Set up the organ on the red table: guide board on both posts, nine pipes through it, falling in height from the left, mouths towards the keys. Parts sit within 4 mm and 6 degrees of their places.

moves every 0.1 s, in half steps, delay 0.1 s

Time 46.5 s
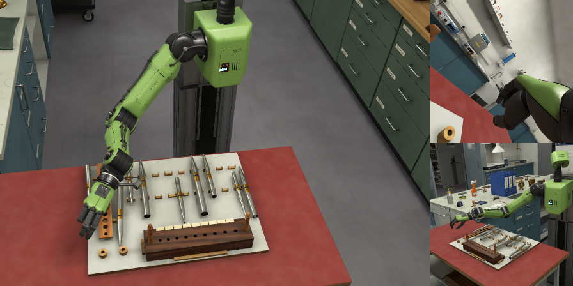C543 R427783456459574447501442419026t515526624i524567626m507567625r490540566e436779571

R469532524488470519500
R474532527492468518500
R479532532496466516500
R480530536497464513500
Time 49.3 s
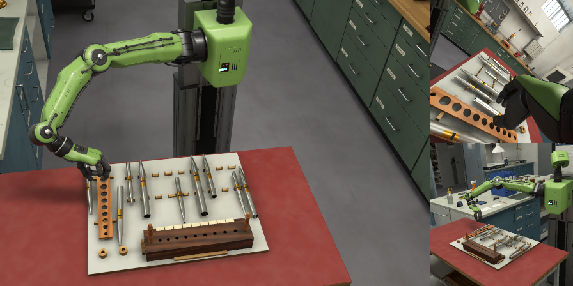C543 R425783509518598488598483508026t515526624i524567626m507567625r490540566e419715570

R510490522517484502500
R508492516513488503500
R505494511511492501500
R504494509508494500500
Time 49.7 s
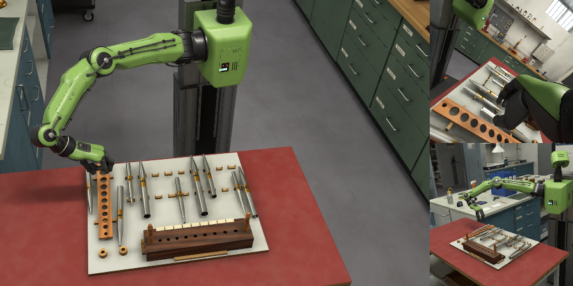C543 R427781515517598504597483518026t515526624i524567626m507567625r490540566e423714565

R503496505504496501500
hold
hold
R500504500
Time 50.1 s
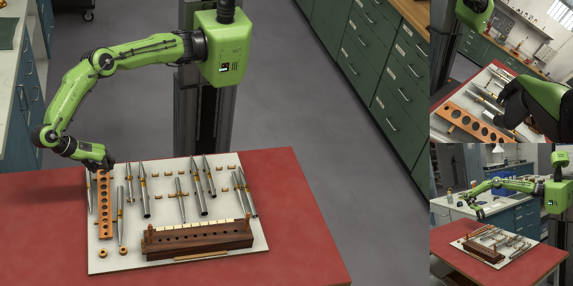C543 R427780516516598507596482520026t515526624i524567626m507567625r490540566e424713564

R500518500e500518500
R500534500e500536500
R500544500e500546500
R500540500e500542500
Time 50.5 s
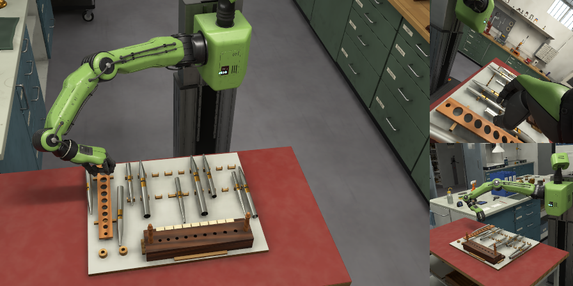C543 R427785516516598507597483520026t515526624i524567626m507567625r490540566e424717564

R502528500e500532500
R502512500
hold
hold
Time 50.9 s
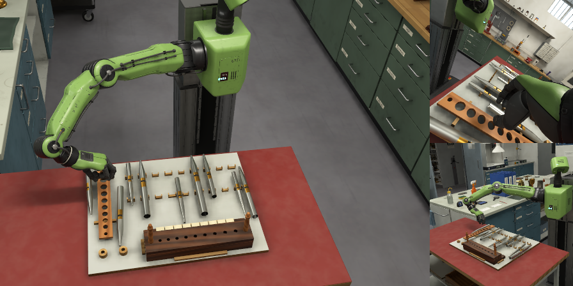C543 R427790515516598507596483520026t515526624i524567626m507567625r490540566e424724564

R500500502
hold
R500504500t500495500i500505500m500505500
R500522500499500502500t500488500i500512500m500512500
R500540502497502503500
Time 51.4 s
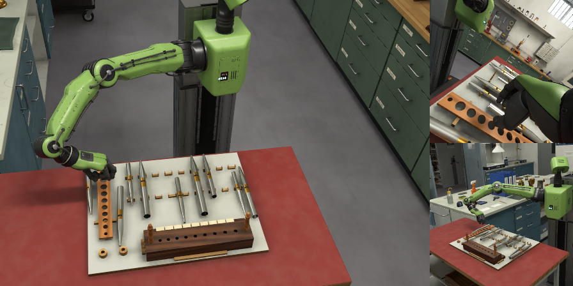C543 R427791516516598507597483520031t515524624i524570626m507570625r490540566e424723564

R500542502497502503500
R500532500497500503500
R502516500
R502506500
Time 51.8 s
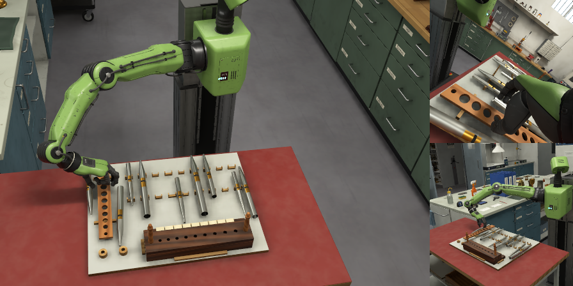C543 R427799516514599504597486519049t515515624i524579626m507579625r490540566e423725564

hold
hold
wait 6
R502512501500502502500
R504524501499502504500
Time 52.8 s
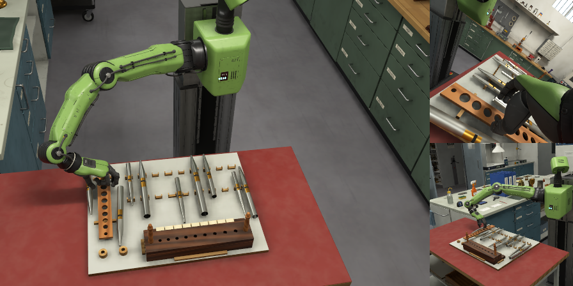C543 R427799516514599504597486519049t515515624i524579626m507579625r490540566e423726564

R504532501
R504530501497500505500
R502526500
R500518500499500504500
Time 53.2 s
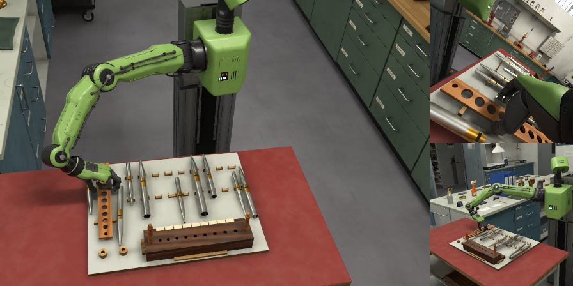C543 R428805516511599503598489519049t515515624i524579626m507579625r490540566e424727564

R500510500499500502500
hold
hold
hold
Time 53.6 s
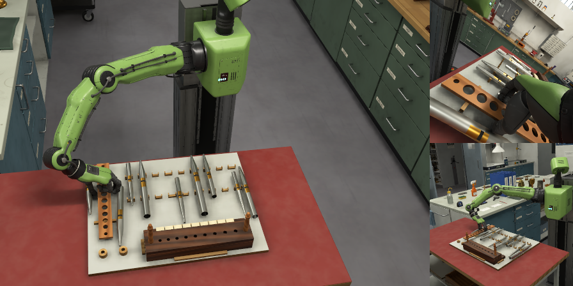C543 R428807516510600502598490519049t515515624i524579626m507579625r490540566e424728563

Rt500506500i499495500m500495500
hold
Ri500494500m500495500
Rt500505500i500494500m500495500
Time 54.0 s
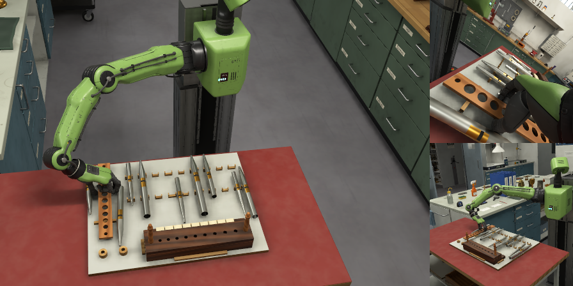C543 R428807516510600502598490519041t515519625i523575626m507575625r490540566e424728563

Rt500501500i500499500m499500500
Rt501508499i500497499m499498499r500500499
Rt501515497i499494498m500495498r500500497
Rt502519495i499491498m500491497
Rr500500497
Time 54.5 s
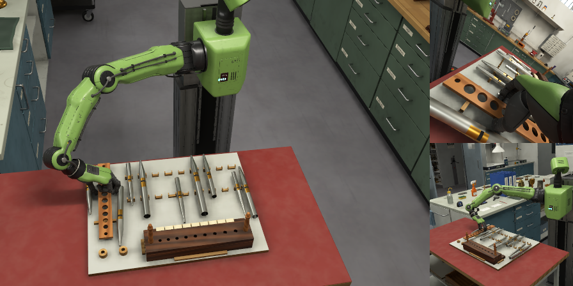C543 R428807516510600502598490519038t515520624i524573625m506574625r490540565e424728563

Rt501518496i499489498m500490498r500500497
Rr500500497
Rr500500497
hold
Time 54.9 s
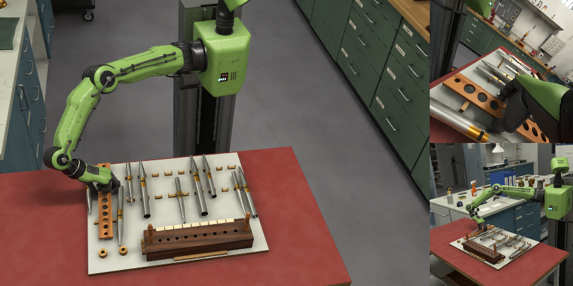C543 R428807516510600502598490519037t515521624i524572625m507573625r490540560e424728563

Rt501519496i499491499m499492498r500498501
hold
Ri499491498
Rt502519496m500491497r500499502
Rr500499502
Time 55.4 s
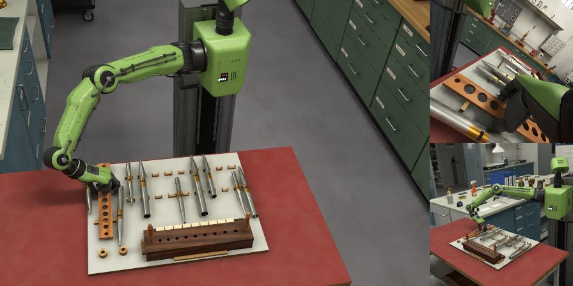C543 R428807516510600502598490519037t515521624i524573626m506573625r490538561e424728563

Rr500499502
hold
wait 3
R500490502500500500500
R500480502501500498500
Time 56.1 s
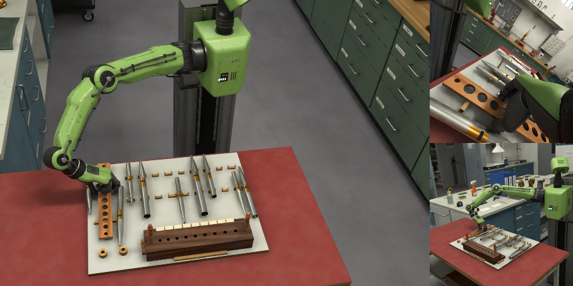C543 R428807516510600502598490519037t515520624i524572625m506572625r490537563e424728563

R500470502502498493500
R500464502502498491500
R498462499502498493500
R498464500501498496500
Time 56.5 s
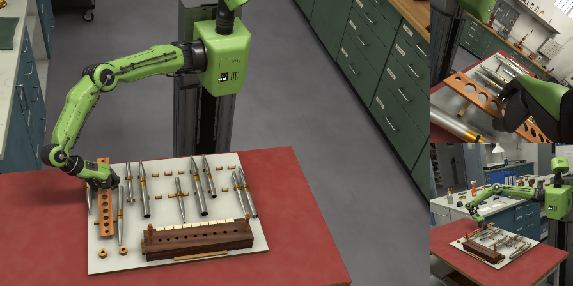C543 R428802516513599504597486520037t515520624i524572625m506572625r490537563e423727564

R500478502
R502492501
hold
hold
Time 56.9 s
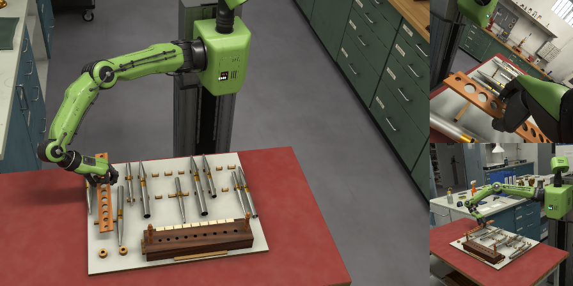C543 R427797516515599504597484520037t515520624i524572625m506572625r490537563e423725564

hold
hold
hold
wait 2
R500478498501500498500
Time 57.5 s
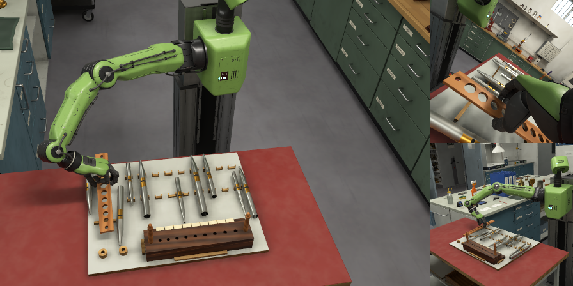C543 R428797516515599504597484520037t515520624i524572625m506572625r490537563e423725564

R499458496503500497500
R501456498503498497500
R502466500503498497500
R500480500
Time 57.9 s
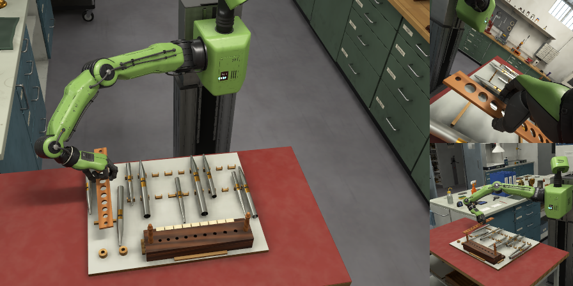C543 R427791516517598506596482520037t515520624i524572625m506572625r490537563e424723564

R500492500
hold
hold
hold
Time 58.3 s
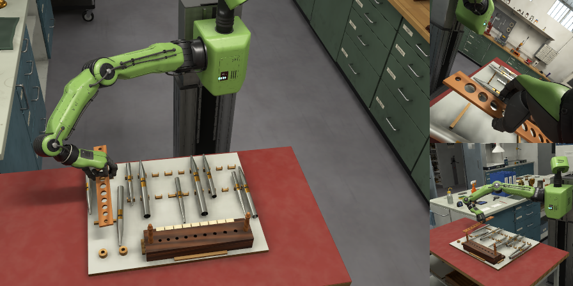C543 R428788516518598507596481521037t515520624i524572625m506572625r490537563e424722564

hold
hold
R500500502
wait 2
R500500500
hold
B500500497
B500500487
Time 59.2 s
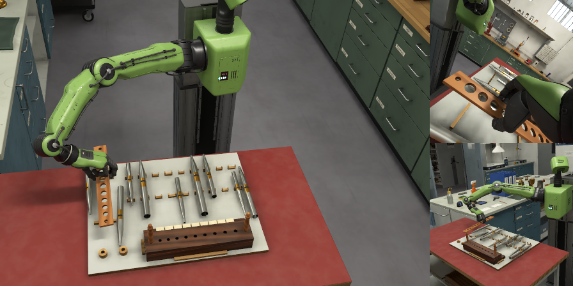C543 R428789516518598507596481521037t515520624i524572625m506572625r490537563e424723564

B500500478
B500500479
hold
hold
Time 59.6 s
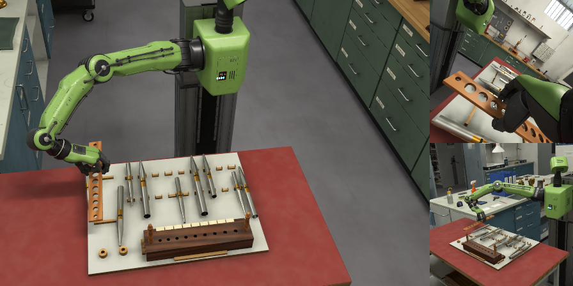C543 R421789520518598506597481516037t515520624i524572625m506572625r490537563e420723569

R503498497500500500500
hold
hold
R500500502
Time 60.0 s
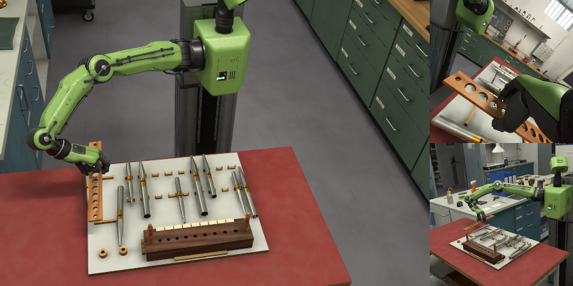C543 R421788520518598506597481516037t515520624i524572625m506572625r490537563e420723569

hold
hold
hold
hold
R492498494494504500500
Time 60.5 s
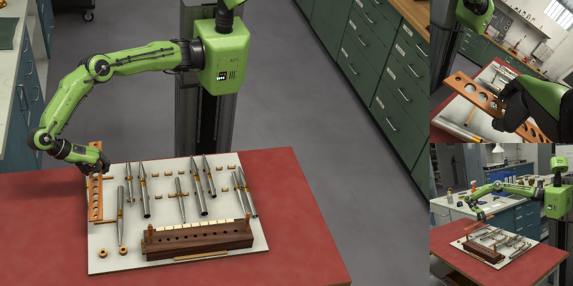C543 R421789520518598506597481516037t515520624i524572625m506572625r490537563e420723569

R485496483486508502500
R479492474480512501500
R474488470473516501500
R472486464469516500500
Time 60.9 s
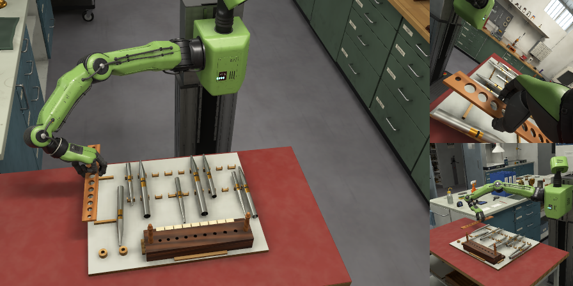C543 R418788517518598497598483512037t515520624i524572625m506572625r490537563e418723571

R475484459465514501500
R479482458463514499500
R481480457463514499500
R483480457463514499500
